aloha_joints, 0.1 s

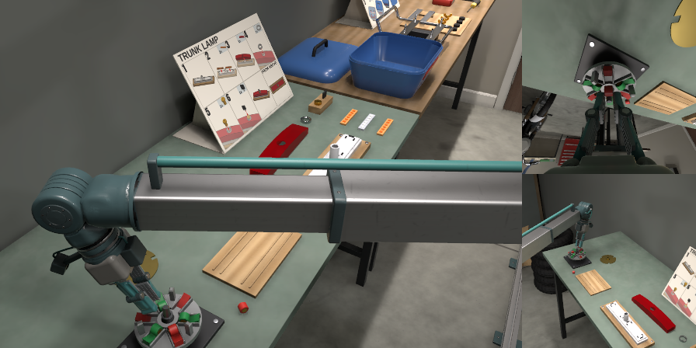R joints -14 91 262 243 1 -112 1, 905 216 108, -36 -7 -93, 22 -98 -1, 13. Torso joints 657. Base. Camera 607 626 721, 20 -78 -60, -97 -25 0
[-0.244, 1.584, 0.262, 0.243, 0.015, -1.956, 0.026, 0.13, 0.657, 0.000, 0.000, 0.000]

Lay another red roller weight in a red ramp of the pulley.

[-0.244, 1.565, 0.262, 0.243, 0.015, -1.935, 0.025, 0.06, 0.657, 0.000, 0.000, 0.000]
